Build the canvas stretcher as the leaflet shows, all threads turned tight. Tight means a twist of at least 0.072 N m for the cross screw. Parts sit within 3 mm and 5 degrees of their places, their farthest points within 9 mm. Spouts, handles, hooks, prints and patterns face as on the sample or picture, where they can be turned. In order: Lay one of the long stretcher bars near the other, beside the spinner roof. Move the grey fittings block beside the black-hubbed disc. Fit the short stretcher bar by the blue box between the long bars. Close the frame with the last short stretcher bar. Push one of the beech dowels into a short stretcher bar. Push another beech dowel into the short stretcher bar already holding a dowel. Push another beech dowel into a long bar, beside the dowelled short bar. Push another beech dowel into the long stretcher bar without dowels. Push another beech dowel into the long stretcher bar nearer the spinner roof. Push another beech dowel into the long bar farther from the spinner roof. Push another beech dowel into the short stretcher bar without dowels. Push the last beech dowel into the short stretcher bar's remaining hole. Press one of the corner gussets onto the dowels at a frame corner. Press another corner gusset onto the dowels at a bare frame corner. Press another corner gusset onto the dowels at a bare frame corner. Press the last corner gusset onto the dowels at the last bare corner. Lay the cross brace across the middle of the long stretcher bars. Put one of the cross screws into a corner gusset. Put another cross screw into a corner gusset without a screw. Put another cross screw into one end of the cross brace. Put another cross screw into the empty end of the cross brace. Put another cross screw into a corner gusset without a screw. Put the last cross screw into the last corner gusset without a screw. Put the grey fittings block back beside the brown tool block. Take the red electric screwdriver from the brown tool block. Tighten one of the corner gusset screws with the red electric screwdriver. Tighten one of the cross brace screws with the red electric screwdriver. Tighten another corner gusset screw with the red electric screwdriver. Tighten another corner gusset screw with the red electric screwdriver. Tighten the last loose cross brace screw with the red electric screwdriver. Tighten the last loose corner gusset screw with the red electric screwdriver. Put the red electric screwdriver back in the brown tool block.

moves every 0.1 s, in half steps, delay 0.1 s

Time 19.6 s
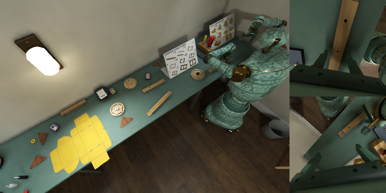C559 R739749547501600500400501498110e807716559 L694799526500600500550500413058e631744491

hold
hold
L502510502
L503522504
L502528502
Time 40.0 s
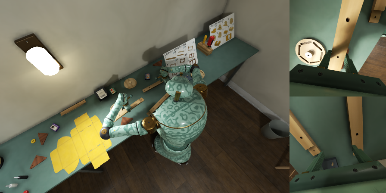C559 R522795456503600500448501585088e595747464 L432781379500600500562500421040e409729311

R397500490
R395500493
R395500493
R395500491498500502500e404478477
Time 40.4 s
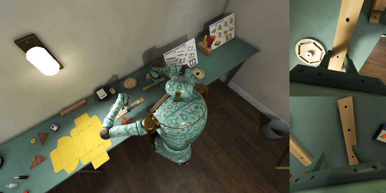C559 R500795455503600500449501586088e573747463 L432781379500600500562500421040e409729311

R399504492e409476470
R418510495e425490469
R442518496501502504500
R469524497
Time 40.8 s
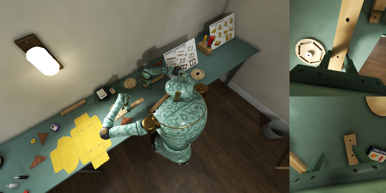C559 R481796453503600499449502586088e553743457 L432781379500600500562500421040e409729311

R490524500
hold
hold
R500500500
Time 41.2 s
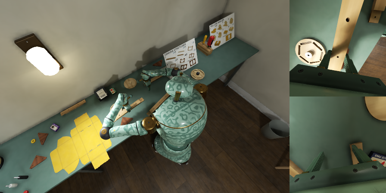C559 R478800453501600500449501586088e550745455 L432781379500600500562500421040e409729311

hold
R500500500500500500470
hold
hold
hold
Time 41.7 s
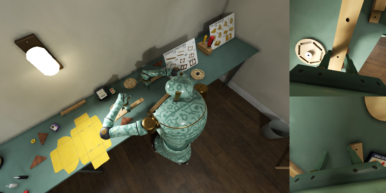C559 R478800454501600500449501586058e550745455 L432781379500600500562500421040e409729311

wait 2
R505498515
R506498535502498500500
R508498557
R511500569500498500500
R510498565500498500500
